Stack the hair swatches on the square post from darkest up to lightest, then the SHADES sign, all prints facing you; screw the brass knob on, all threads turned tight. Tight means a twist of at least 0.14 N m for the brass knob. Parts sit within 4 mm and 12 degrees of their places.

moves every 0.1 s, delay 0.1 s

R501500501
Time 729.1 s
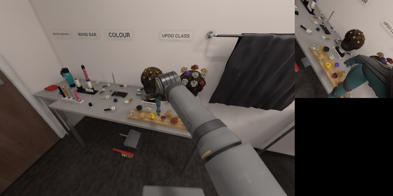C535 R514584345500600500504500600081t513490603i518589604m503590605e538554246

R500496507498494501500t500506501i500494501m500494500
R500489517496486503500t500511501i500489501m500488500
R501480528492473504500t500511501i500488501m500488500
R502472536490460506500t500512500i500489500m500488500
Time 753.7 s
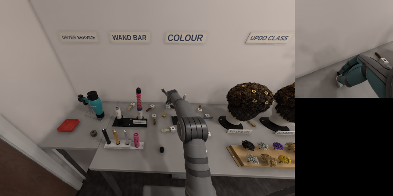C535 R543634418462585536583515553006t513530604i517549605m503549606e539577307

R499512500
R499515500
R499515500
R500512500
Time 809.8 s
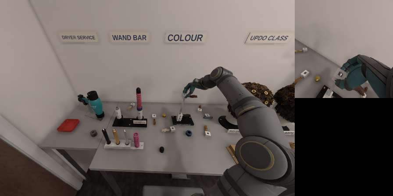C535 R556587380462593502504500600025t512521604i518559605m503559605e564563277

R500560500
R500562500
R500561500
R500556500e514508501
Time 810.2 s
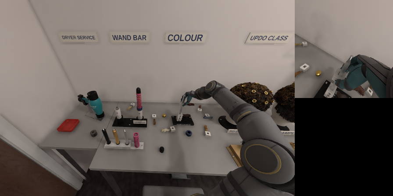C535 R556605380462593501504500600025t512521604i518559605m503559605e566563275

R500547500
R500535500t501509498i500494499
R500522500t500503500i500498500m500499500
R500512500t500499500i500501500m500501500
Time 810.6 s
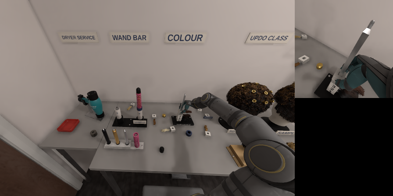C535 R556621380462593501504500600025t512521604i518559605m503559605e570565276

Rt500499500i500501500m500502500
Rt500499500i500502500m500502500
Rt500498500i500503500m500503500
Rt500494500i500506500m500505500
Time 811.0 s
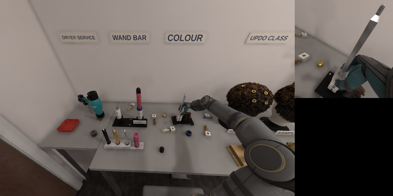C535 R556624380462593502504500600029t512519604i518560605m503561605e570566276

Rt501494500i500505500
Ri500503500
Rt501499500i500499500m500499500
R505496500t500498500i500501500m500502500
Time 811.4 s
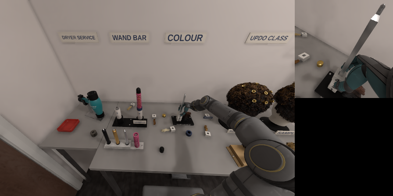C535 R556624380462593502504500600040t512513604i518566605m503566605e570566276

R513489500t500498500
R523481500500499499500
R532475500500498498500
R541474504501490490500
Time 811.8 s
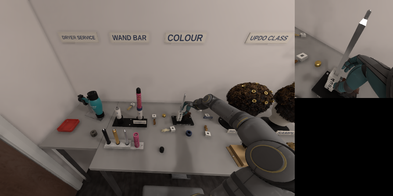C535 R560620380463593501503500600042t512512604i518566605m503567605e571566276

R548478510502479478500
R551488515505469467500
R550500518509461459500
R547512518514458456500
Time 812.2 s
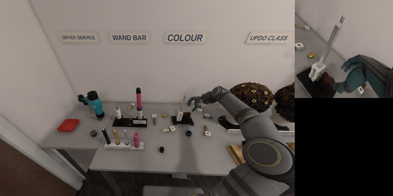C535 R574615383483599499482498598043t512512604i518566605m503568605e574570280

R544521518519456456500
R543528519524456458500
R543533520529455461500e538536490
R542538523531458466500e543550492
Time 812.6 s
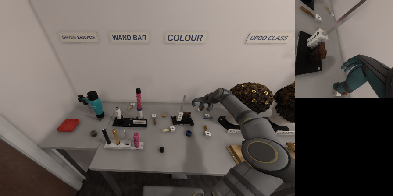C535 R589621389524595520440498580043t512512604i518567605m503568605e579576284

R542542528530463473500
R536542528524473481500
R527537527
R517528520508492494500
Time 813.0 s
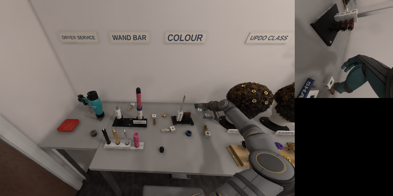C535 R601632398533576556414499551043t512512604i518567605m503568605e591592283

R509517513
hold
R502503503
hold
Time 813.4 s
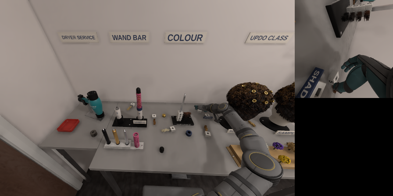C535 R604638402533572561412500547043t512512604i518567605m503568605e593601287

hold
hold
R502504503
R503509507
R505513510
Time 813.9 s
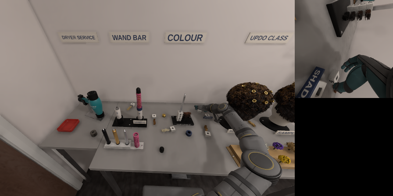C535 R604638403533572561412500548043t512512604i518567605m503568605e593601288

R505513511t500503500i500497500m501497500
R505511509t500509500i500492500m501491500
R503508506t500512500i500488500m500488500
R502505504t500504500i500496500m500496500
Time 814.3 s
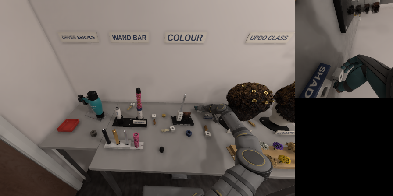C535 R606642405533572561412500548034t512516604i518562605m504563605e592604291

Rt501505499i499497499m500499499
Rt501509498i499496499m500499499
Rt502513497i499493498m500497499
Rm500496499
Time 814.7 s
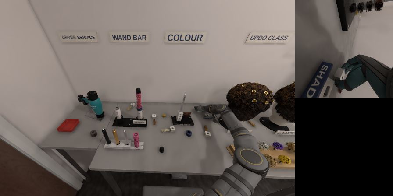C535 R606643406533572561412500548027t512520604i517559605m503560605e591605292

Rt501512497i500491498m500495499
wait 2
R496491493
R491481485
R484465476500502500500
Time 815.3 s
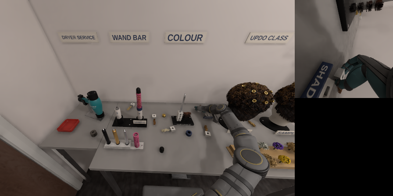C535 R606643406533572561412500548025t513521604i518558605m503559605e592605292

R476453472499506500500
R468442474499514500500
R460434480498522500500
R455430488497529501500
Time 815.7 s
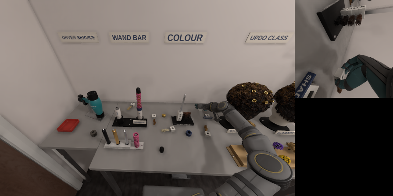C535 R601630399536572559415500552025t513521604i518558605m503559605e592593283

R452428494497533501500
R451427497498536501500
R450424498499538501500e415450506
R449422495500539501500e425466507
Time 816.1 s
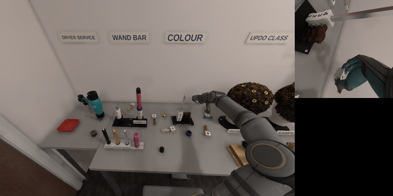C535 R588610395552574543435502576025t513521604i518558605m503559605e573569280

R448421491501539501500
R447425485502538500500
R445432478503536499500
R445448470503532498500
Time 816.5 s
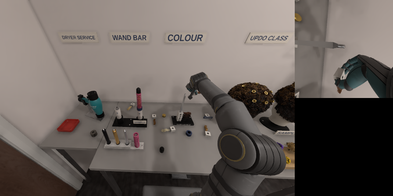C535 R578592393563575522464503593025t513521604i518558605m503559605e555561282

R448465465503528497500
R460488470502520497500
R475505480
R488512490501506499500
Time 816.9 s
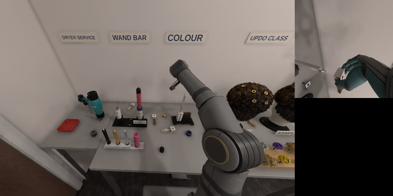C535 R561576383569573500499501600025t513521604i518558605m503559605e546560282

R495511496
hold
Rt500512497
hold
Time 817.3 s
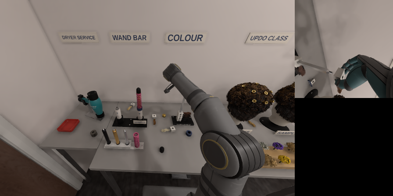C535 R557579380569572498504500600025t513521604i518558605m503559605e544559280

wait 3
R501500500
hold
hold
R500503500
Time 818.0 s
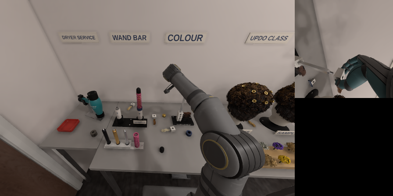C535 R557580380569572497504500600025t512521604i518558605m503559605e544559280

R499506500
R499509500
R500511500
R500512500
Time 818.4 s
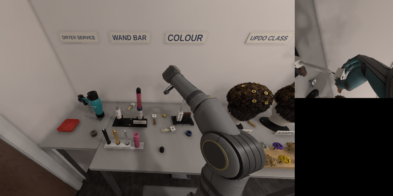C535 R557581380569572497504500600025t512521604i518558605m503559605e544559280

R501513500
R500516500
R501521500
R500533500
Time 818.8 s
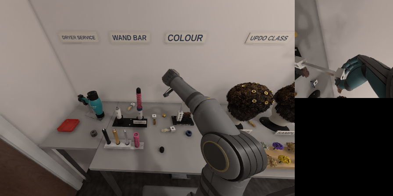C535 R557586380569572497504500600025t512521604i518558605m503559605e544559279

R500544501
R500555501
R501562501
R501564500
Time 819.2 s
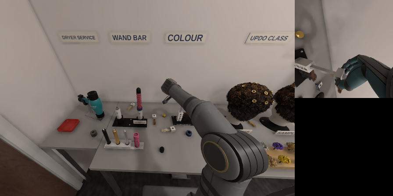C535 R557598380570572497504500600025t512521604i518558605m503559605e544558279

R501562500
R501552500e507505511
R501540500t500509498i500494499m500496499
R501525500t500503500i500498500m500499500
